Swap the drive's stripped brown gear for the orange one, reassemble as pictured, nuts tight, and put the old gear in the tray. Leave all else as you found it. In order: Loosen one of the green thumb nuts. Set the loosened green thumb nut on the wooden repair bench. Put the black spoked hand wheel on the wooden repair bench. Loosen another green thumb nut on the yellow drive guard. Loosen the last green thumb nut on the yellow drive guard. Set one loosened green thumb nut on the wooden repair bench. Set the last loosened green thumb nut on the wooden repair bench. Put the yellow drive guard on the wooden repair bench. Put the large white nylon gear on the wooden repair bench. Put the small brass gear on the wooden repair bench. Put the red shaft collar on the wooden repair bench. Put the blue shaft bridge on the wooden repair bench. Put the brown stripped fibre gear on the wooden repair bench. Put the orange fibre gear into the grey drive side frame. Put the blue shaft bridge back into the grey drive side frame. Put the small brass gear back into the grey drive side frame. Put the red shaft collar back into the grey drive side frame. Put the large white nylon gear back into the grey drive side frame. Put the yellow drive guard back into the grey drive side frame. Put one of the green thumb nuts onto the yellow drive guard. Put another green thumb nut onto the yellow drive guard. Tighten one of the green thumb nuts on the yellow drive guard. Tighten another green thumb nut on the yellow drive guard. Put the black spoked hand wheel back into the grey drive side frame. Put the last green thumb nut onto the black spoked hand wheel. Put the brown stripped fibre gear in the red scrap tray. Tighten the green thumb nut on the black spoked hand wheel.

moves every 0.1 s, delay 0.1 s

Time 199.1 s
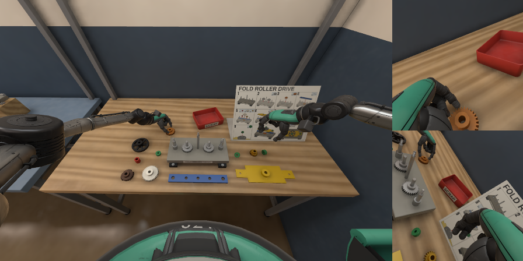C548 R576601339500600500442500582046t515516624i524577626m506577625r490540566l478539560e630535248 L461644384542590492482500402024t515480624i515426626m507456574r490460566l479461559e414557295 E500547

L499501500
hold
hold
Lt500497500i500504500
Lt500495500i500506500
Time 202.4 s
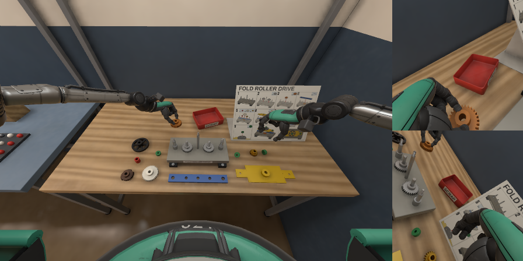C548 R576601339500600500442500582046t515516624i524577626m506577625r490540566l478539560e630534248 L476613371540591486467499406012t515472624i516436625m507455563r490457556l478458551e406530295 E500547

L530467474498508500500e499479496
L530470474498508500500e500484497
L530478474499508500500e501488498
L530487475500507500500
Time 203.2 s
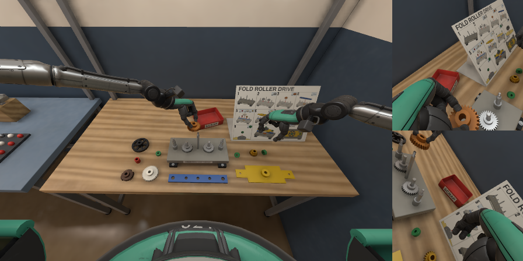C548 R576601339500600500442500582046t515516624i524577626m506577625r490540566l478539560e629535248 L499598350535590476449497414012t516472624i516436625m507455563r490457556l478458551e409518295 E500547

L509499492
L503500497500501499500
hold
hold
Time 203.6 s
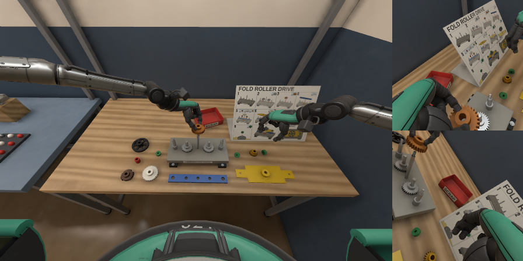C548 R576601339500600500442500582046t515516624i524577626m506577625r490540566l478539560e629535248 L502598348535590475447497415012t517472624i515436625m507455563r490457556l478458551e411517296 E500547

L500503500501500500500
L500506500t500484496e501502501
L500508499502500501500e500504501
L500509500e501506502
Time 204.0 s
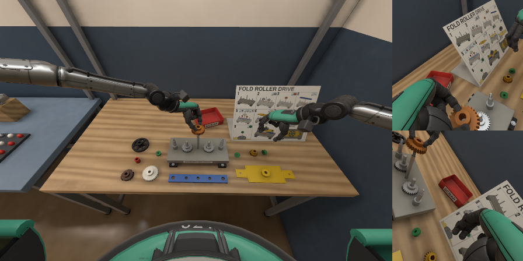C548 R576601339500600500442500582046t515516624i524577626m506577625r490540566l478539560e630534248 L502600348535590476447498415012t516472624i515436625m507455563r490457556l478458551e411518296 E500547

L500509500e501506502
L500510500e501506502
L500509500e501507502
L500509500e499508501
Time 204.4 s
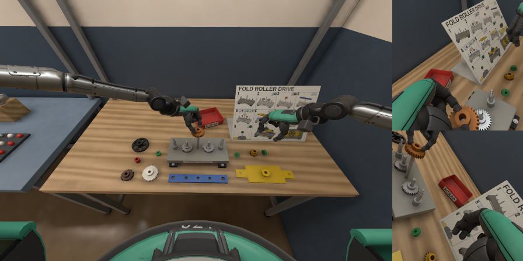C548 R576601339500600500442500582046t515516624i524577626m506577625r490540566l478539560e630535248 L503604348535591477447499415012t515472624i515436625m507455563r490457556l478458551e411520297 E500547

L500508500e499508501
L500505500e500505501
L500504500501500500500e498506500
L500505499e497507500
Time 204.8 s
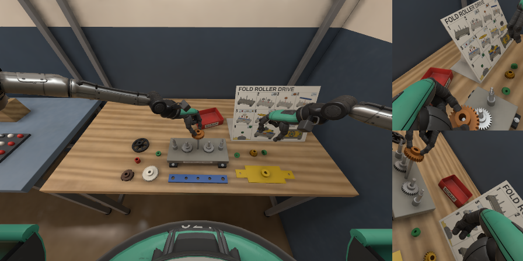C548 R576602339500600500442500582046t515516624i524577626m506577625r490540566l478539560e630535248 L503607348534591477447499415012t515472624i515436625m507455563r490457556l478458551e411523297 E500547

L500504500e499506500
L500503501e499506500
L500503500e499505500
Le498502499
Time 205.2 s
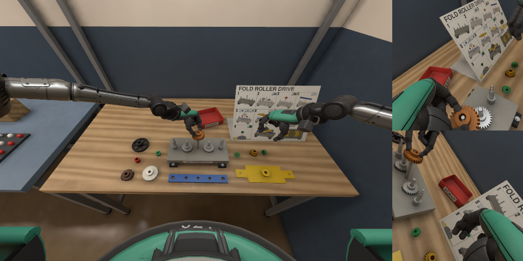C548 R576601339500600500442500582046t515516624i524577626m506577625r490540566l478539560e630535248 L503609348534591477447499415012t515472624i515436625m507455563r490457556l478458551e410526297 E500547

hold
hold
L500511500
L500522500
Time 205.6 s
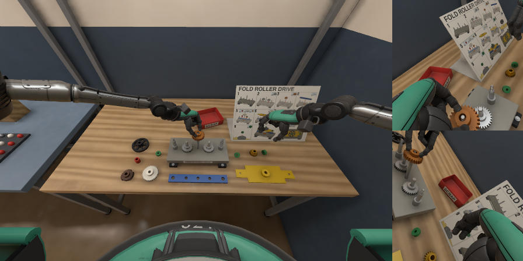C548 R576601339500600500442500582046t515516624i524577626m506577625r490540566l478539560e630535248 L503609348534591478447499415012t515472624i515436625m507455563r490457556l478458551e410527297 E500547

L500526500
L500524500e502521502
L500522500
L500520501
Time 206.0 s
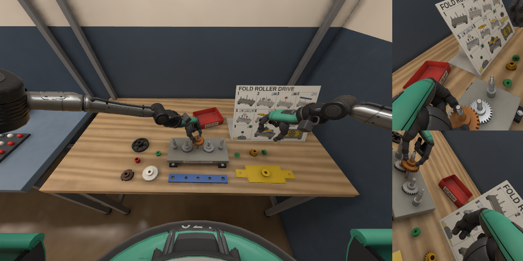C548 R576601339500600500442500582046t515516624i524577626m506577625r490540566l478539560e630534248 L503620347534591477447499415012t515472624i515436625m507455563r490457556l478458551e412533298 E500547

L500517501
L500517500
L500516500e501515499
L500514500e500516498
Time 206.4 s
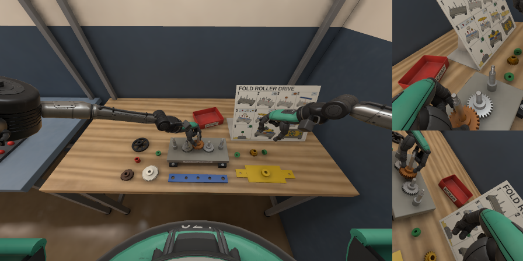C548 R576601339500600500442500582046t515516624i524577626m506577625r490540566l478539560e630534248 L503626348534591477447499415012t515473624i515436625m507455563r490457556l478458551e413538299 E500547

L500512501
L500510500
L500508500
L500507501
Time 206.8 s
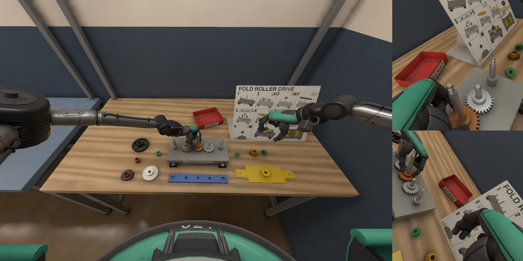C548 R576601339500600500442500582046t515516624i524577626m506577625r490540566l478539560e630534248 L503633348534591477447499415012t515473624i515436625m507455563r490457556l478458551e414544299 E500547

hold
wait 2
L500502500t501487496i501511497
Lt500495499i500504499
Lt500501500i500499500
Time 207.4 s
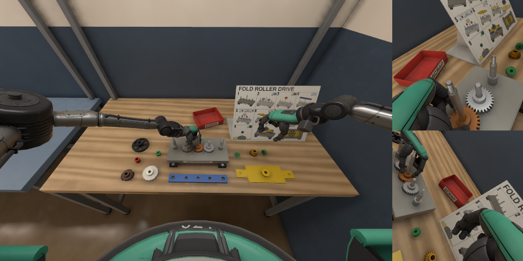C548 R576601339500600500442500582046t515516624i524577626m506577625r490540566l478539560e630535248 L503634348534591478447499415013t516474624i515436625m507455563r490457556l478458551e414545299 E500547

Lt500501500i500498500
Lt500502500i500498500
Lt500502500i500497500
Lt499505500i500493500m500501502r500501501l500501501
Lt499506500i500491500m500501505r500501502
Lt499506500i500490501m500502507r500502506l501502505
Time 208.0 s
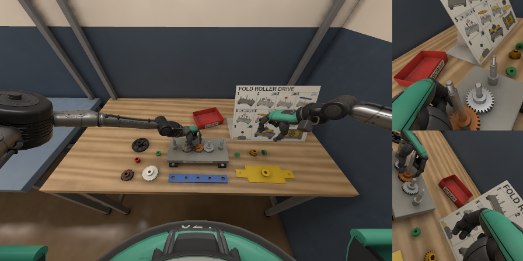C548 R576601339500600500442500582046t515516624i524577626m506577625r490540566l478539560e630535248 L503634348534591478447499415018t516477624i515432625m507455564r490458556l478459551e414545299 E500547

Lt499505500m499501507r500501504l501501504
L500500499t498504500i500499500m499500506r500501507l501501506
L500492499t499500500i500502500
L500484500t500498500r500501504l500501504
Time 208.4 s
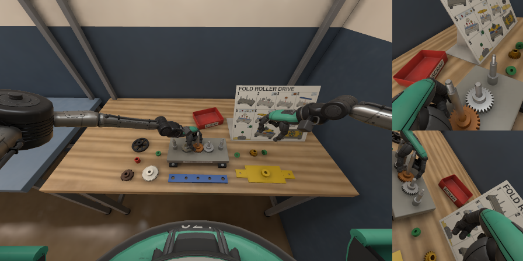C548 R576601339500600500442500582046t515516624i524577626m506577625r490540566l478539560e630535248 L503634348534591477447499415027t515482624i515425625m506457572r490459563l479460557e414545299 E500547

L500478500m500500501r500500502l500500502
L500474500l500500501
L500471500
L499470500e492482497
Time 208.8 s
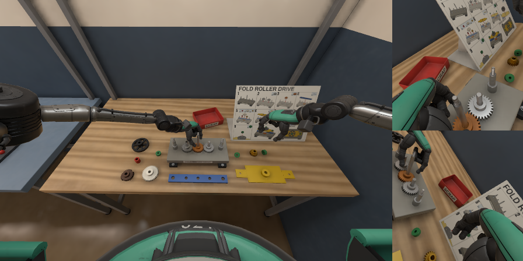C548 R576601339500600500442500582046t515516624i524577626m506577625r490540566l478539560e630535248 L503624348534591478447499415024t515480624i515426626m506457574r490459566l478461559e412541298 E500547

L500470499e493482497
L500470499e494484497
L501470500
L500472500
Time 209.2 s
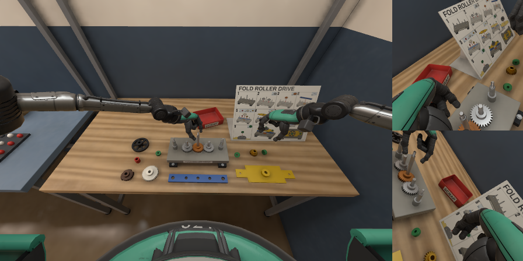C548 R576601339500600500442500582046t515516624i524577626m506577625r490540566l478539560e630534248 L503611348534591478447499415024t515480624i515426626m506457574r490459566l478461559e409534297 E500547

L500477500
L500484500
L500492499
L500498499
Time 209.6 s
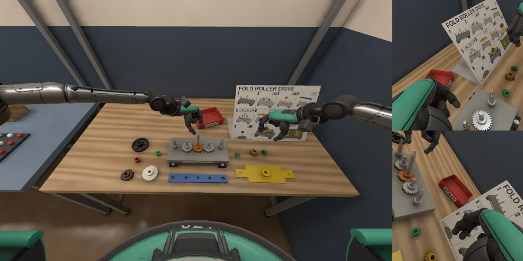C548 R576601339500600500442500582046t515516624i524577626m506577625r490540566l478539560e630534248 L503603348534591478447499415024t515480624i515426626m506457574r490459566l478461559e407530295 E500547

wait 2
Li500499500m500500501
Lt500507502i501491502m500499512
Lt500519501i502482501m499489532
Lt500527499i506473499m498460547
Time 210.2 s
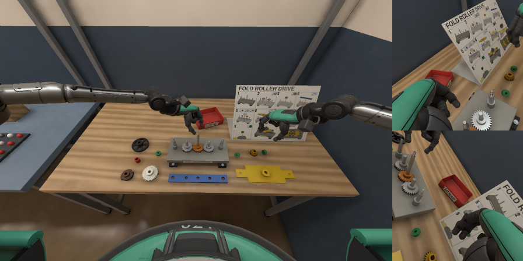C548 R576601339500600500442500582046t515516624i524577626m506577625r490540566l478539560e630534248 L503603348534591478447499415026t515481625i516424626m506457576r490459566l478461559e406530295 E500547

Lt500525497i506478497m500440538
Li506486497m501453519
Lm502472503
Lm501489500
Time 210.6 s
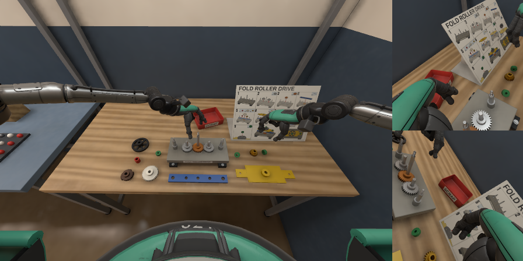C548 R576601339500600500442500582046t515516624i524577626m506577625r490540566l478539560e630534248 L503603348534591478447499415094t515510623i522398625m505404626r490459566l478461559e406530295 E500547

hold
hold
hold
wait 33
R494504496500502500500 L495497494500498501500t500489502i500503500m500505500
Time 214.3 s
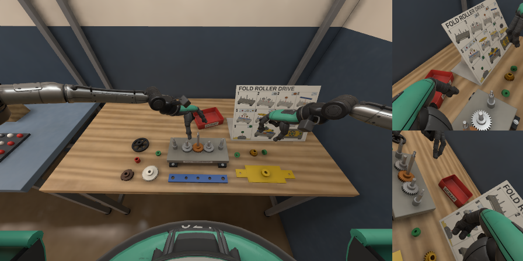C548 R576601339500600500442500582046t515516624i524577626m506577625r490540566l478539560e630534248 L503603348534591478447499415096t515512623i523398625m506393626r490459566l478461559e406530295 E500547

R488510492500505500500 L489495486501495503500t500484502i500509500m500511500
R482514488500507501500 L483496479502493505500t500484501i500509500m500511500
R478517485500509501500 L479498473502492506500t500488500m500511500
R473521483500511501500 L476502468502491506500t500490500i501507499m500511500
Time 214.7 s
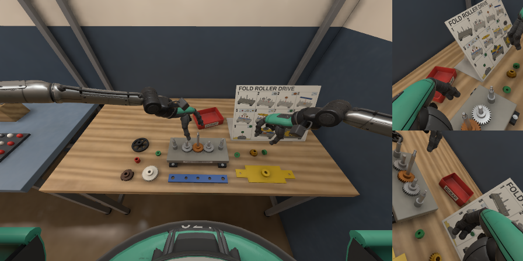C548 R572605336499600500448500585046t515516624i524577626m506577625r490540566l478539560e629535248 L499602343532593481452498412078t515498625i523407627m506403626r490459566l478461559e402526292 E500547

R469525481500512501500 L474508465502489507500t500493500i500509500m500512500
R466528478499513501500e495503520 L475523467502487508500t500493500i500510500m500512500e485511486
R464530476499514501500 L479537472502487509500i500510500m500506500e493519494
R463530477500515501500 L482545475502487509500i500504500m500505500e499525500
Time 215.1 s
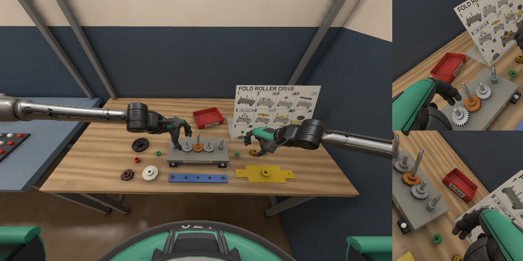C548 R559615328498600499463500593046t515516624i524577626m506577625r490540566l478539560e629537253 L488606330525596489467497406057t515488625i523416626m506416626r490459566l478461559e393529284 E500547

R464530478500515501500 L484546477503487509500t500497500i500504500m500504500
R466526480501514501500 L485542479503488508500m500503499
R469524481501513501500 L487538480502490507500t500499500m500502500
R473521483500511501500 L488533482502491506500t500497499i500503499m500503499
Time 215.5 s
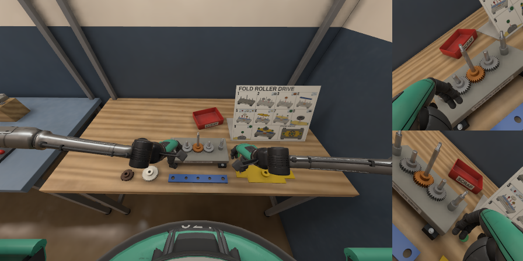C548 R544628319497600499483500598046t515516624i524577626m506577625r490540566l478539560e623543267 L481625320515599496485498401047t515484625i524422626m506422625r490459566l478461559e394540284 E500547

R478520486500509501500 L490529485502492506500t500499500i500500499m501500500e509519505
R484518490500508501500 L491524488502493505500t500501500m500499500e509515505
R488516492500506501500 L493519490501495504500t500501500i500499500m500499500
R493509495 L496511495500497502500
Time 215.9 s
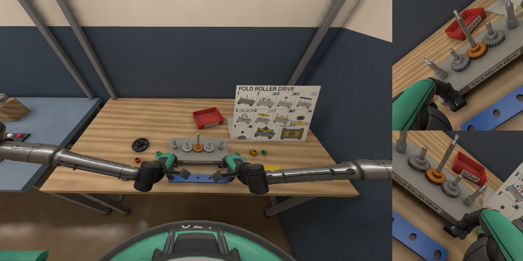C548 R535636313495600500497500600046t515516624i524577626m506577625r490540566l478539560e615552276 L476637314507600499497500400045t515483624i524423625m507423625r490459566l478461559e397548286 E500547

R498503498500501500500 L499504498
hold
hold
R500508500 L500507499
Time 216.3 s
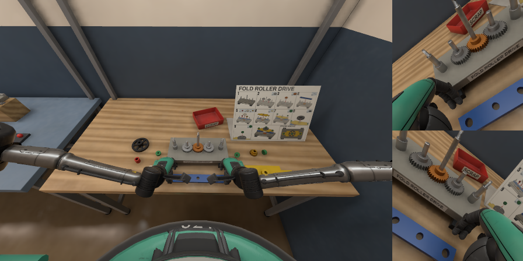C548 R533639312495600500500500600046t515516624i524577626m506577625r490540566l478539560e613555278 L475640312505600500500500400045t515483624i523423625m506423625r490459566l478461559e398551286 E500547

R500515499500501500500e494505504 L500513499
R500517498 L500515499500501500500
R500514500500501500500 L500513500e501510497
R500512499 L500511499e499512495
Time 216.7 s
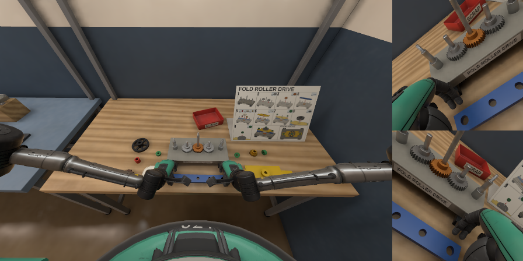C548 R533645312495600500501500600046t515516624i524577626m506577625r490540566l478539560e611557279 L475646312505600499499499400045t515483624i523423625m506423625r490459566l478461559e399553286 E500547

R500508499 L499508499e499510495
R501504499 Le499505497
R500502500 L500501500
hold
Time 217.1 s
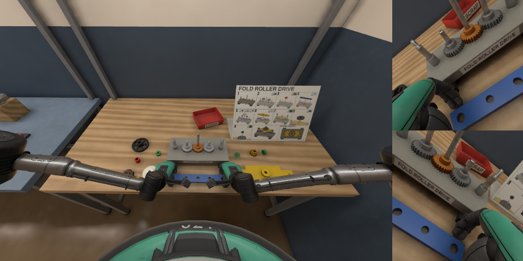C548 R533647312495600501501500600046t515516624i524577626m506577625r490540566l478539560e610558279 L475648312505600500499500400045t515483624i523423625m506423625r490459566l478461559e399556284 E500547

Lm500500501
Rt500503500i500496500m500498501 L500500500500500500500t500497500i500502500m500502501
Rt500505500i500494500m500496501 Lt500495500i500504500m500504500
Lm500505500
Rt500504500i500494500m500496500 Lt500496500i500504500m500505500
Rt500504500i500494500m500495500 Lt500497500i500504500m500504500
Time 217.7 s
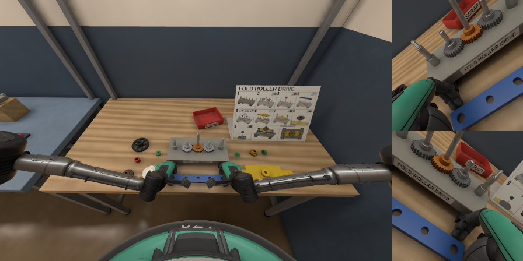C548 R533647312495600501501499600039t515520624i524572626m506575625r490540566l478539560e610559279 L475648312505600500499500400038t515480624i523426625m506426625r490459566l478461559e399557284 E500547

Rt500499500i500494500m500495500 Lt500497500m500504500
Ri500499499m500495500 Lt500502500i500504500m500504500
Rm500495500 Lt500498500i500501500m500501500
Rm500495500 Lt501491498i500503499m500503499r500500498l500500499
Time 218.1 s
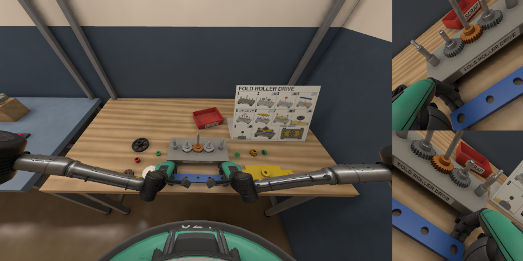C548 R533647312495600501501499600035t515519624i524568626m506570625r490540566l478539560e610559279 L475648312505600500499500400034t515478624i524429625m506429625r490459566l478461559e399556284 E500547

Lt501483496i499504499m500505498r500500497l501500497
Rt500502500m500501500 Lt501482496i499506499m500506498
Rt501509499i499497500m500498499r500500499l501500499 Li499508499m500508498r500500497
Rt501516497i499494499m500495498r500500497l501500497 Lr500500497l501500498
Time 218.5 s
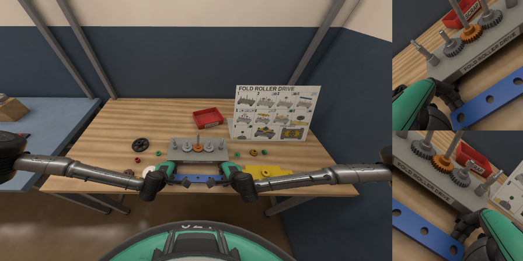C548 R533647312495600501501499600035t515519624i524569625m506568625r490540566l478539560e610559279 L475648312505600500499500400032t515476624i523430625m506430625r490459563l479461557e399556284 E500547

R501501499t501518496i499492498m500492498 Ll500500498
Rr500500497 Li499508498r500500497l500500498
R501499500t501516497i499491498m499491498r500500497l501501497 L500499500l500500498
R500497500 L500497500
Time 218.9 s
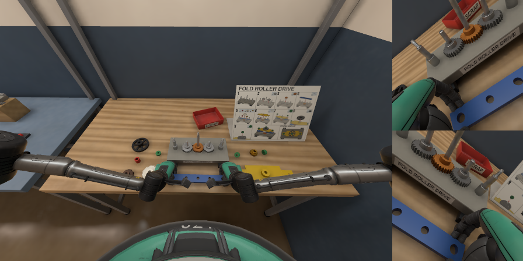C548 R533647312495600501501500600031t515522624i524568625m507568625r490540563l479539557e610559279 L475648312505600500499500400031t515476624i523430625m507430625r490460560l479461555e399556284 E500547

R500492500r500500497 L500492500r500499497l500499498
R500487500t501517496m500492497r500501497l500500498 L500486500
R501481500 L500481500
R500479500r500501497l500500498 L500480500r499499499l500499499
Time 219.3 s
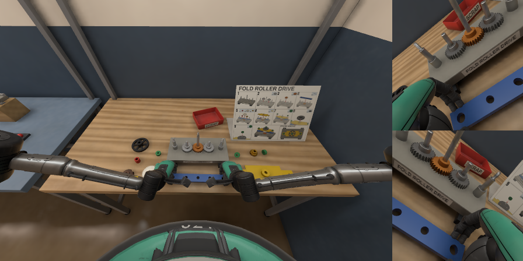C548 R533644312495600500501500600031t515521624i524567625m506567625r490540560l479540554e611557279 L475645312505600500499500400031t515476624i523430625m507430625r490459557l479460552e398555284 E500547

R500485500 L499486500
L499494500
Rr500501499l500501499 L500499500t502484496r500498499l500499499
hold
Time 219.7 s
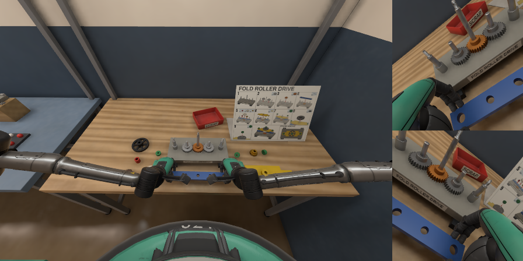C548 R533639312494600500501500600031t515521624i524568625m506567625r490541557l479540552e613555278 L475639312505600500499500400031t515476624i523430625m507430625r490458557l478459552e396553283 E500547

R500498500 L500498500
R500491501t500517496r500502499l500501499e501493502 L500491501
R500482504 L500483503
R500475510 L500476509e497485501
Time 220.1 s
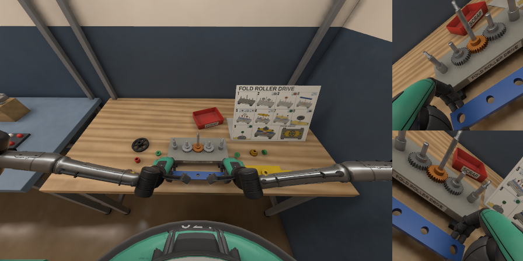C548 R533638312495600500501500600031t515521624i524568625m506567625r490542556l478541551e613554278 L475638312505600500499500400031t515476624i523430625m507430625r490457556l478458551e395552283 E500547

R500471516 L500472515e497482502
R500467524 L500467523e497479502
R500464529500499500500 L500465528500499500500
R500462535 L500463534501499501500
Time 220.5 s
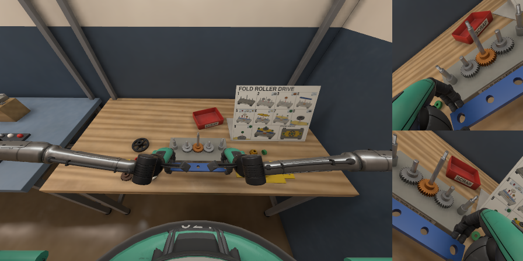C548 R533626318495600500501500600031t515521624i524568625m506567625r490543556l478542551e614548279 L475627318505600500499500400031t516476624i523430625m507430625r490457556l478458551e394545283 E500547

R500463538500499500500 L500463536501499501500
R500466538 L501466536
R500470535500499500500e495484508 L501471535e505482507
R500475531501499500500e495485508 L501476531
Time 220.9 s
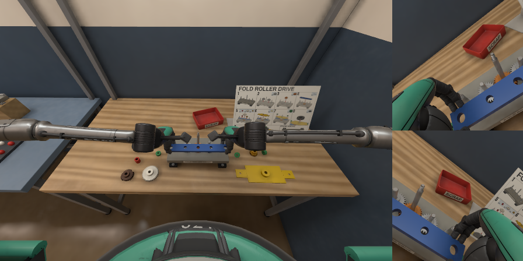C548 R533611333495600500500500600031t515521624i524568625m506567625r490543556l478542551e614541281 L475612332505600501501501400031t515476624i523430625m507430625r490457556l478458551e394538285 E500547

R500478527 L500479527501499500500
R500481522 L500482521
R500485517 L500485517
R500491510 L500491510
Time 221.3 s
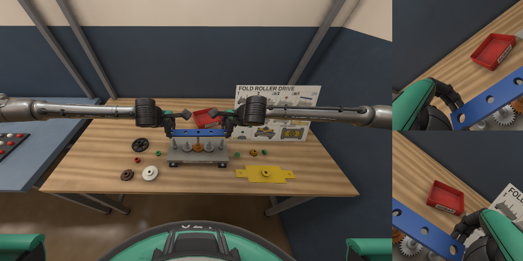C548 R533602345495600501499499600031t515521624i524568625m506567625r490543556l478542551e612536283 L475603344505600501501501400031t515476624i523430625m507430625r490457556l478458551e396533287 E500547

hold
hold
hold
hold
hold
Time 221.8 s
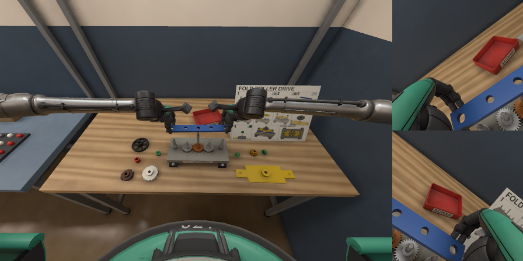C548 R533599347495600501499499600031t515521624i524568625m506567625r490543556l478542551e611535284 L475601347505600502501502400031t515476624i523430625m507430625r490457556l478458551e397532288 E500547

R500503499 L500503499
R500507499 L500506499500501501500
R500508499 L500508500
R500508499 L500507500
R500509499 L500508499
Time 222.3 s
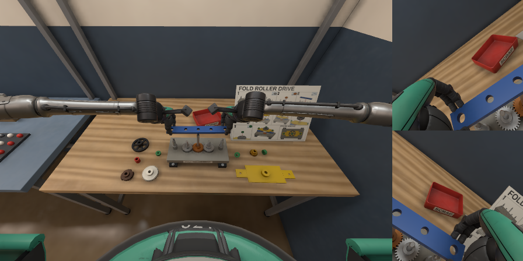C548 R533602347495600501499499600031t515521624i524568625m506567625r490543556l478542551e611536284 L475603346504600501500501400031t515476624i523430625m507430625r490457556l478458551e397533288 E500547

R500510499 L500509499
R500510499 L500510500
R500510498500500501500 L500509500
R500508499 L500507500
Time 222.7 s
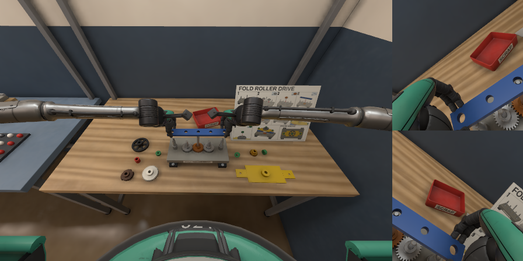C548 R533606347495600501499499600031t515521624i524568625m506567625r490543556l478542551e611538285 L475607346504600501500501400031t515476624i523430625m507430625r490457556l478458551e398535288 E500547

R500506499 L500505499
R500504499 L500504500
R500504499 L500504500
R500504499 L500504500e503499502
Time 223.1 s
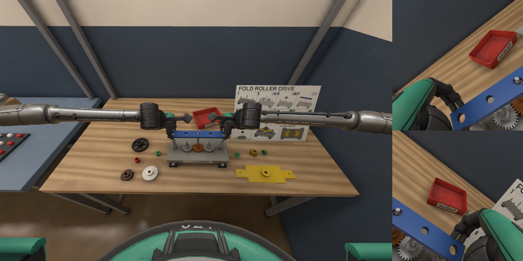C548 R533609347494600501499499600031t515521624i524568625m506567625r490543556l478542551e611540285 L475610346504600501500501400031t515476624i523430625m507430625r490457556l478458551e398536288 E500547

R500504499 L500504499
R500502500
hold
L500499500
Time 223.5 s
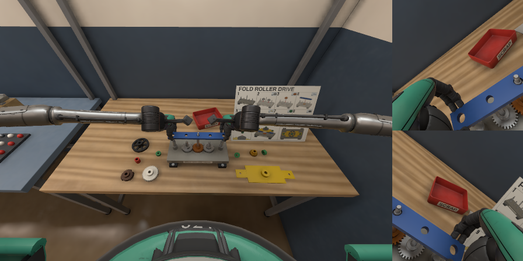C548 R533611347494600501499499600031t515521624i524568625m506567625r490543556l478542551e610541285 L475612346504600501500501400031t515476624i523430625m507430625r490457556l478458551e398537289 E500547

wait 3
R500501499 L500501500
R499504499 L500503500500500501500
R499507499 L500507499
R500510500 L500510499
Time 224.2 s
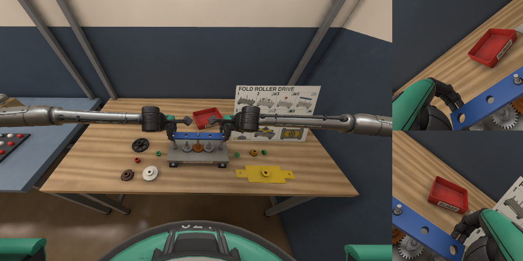C548 R533612347494600501499499600031t515521624i524568625m506567625r490543556l478542551e610541285 L475613347503600501500501400031t515476624i523430625m507430625r490457556l478458551e399537289 E500547

R500511500 L500512499
R500511499 L500511500
R500511499e498502502 L500511500
R500511499 L500511499
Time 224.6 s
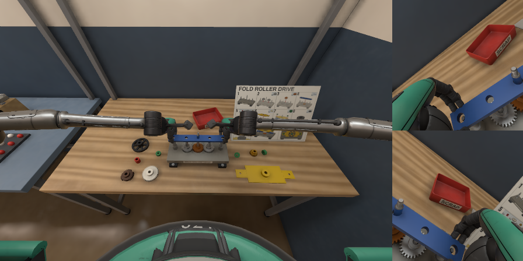C548 R533617347494600501499499600031t515521624i524568625m506567625r490543556l478542551e610543285 L475618346503600501500501400031t515476624i523430625m507430625r490457556l478458551e400539290 E500547

R500508500 L500508499
R500505500 L500505500t502485497i500508498m499509497
R500504499 L500504500
R500504499 L500503499
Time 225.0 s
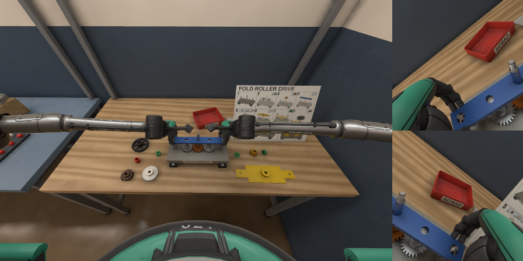C548 R533620347494600501499499600031t515521624i524568625m506567625r490543556l478542551e609544286 L475621346503600501500501400031t515476624i523430625m507430625r490457556l478458551e400541290 E500547

R500504499 L501503499
R500503499 L501503500
L500502500
R499500499
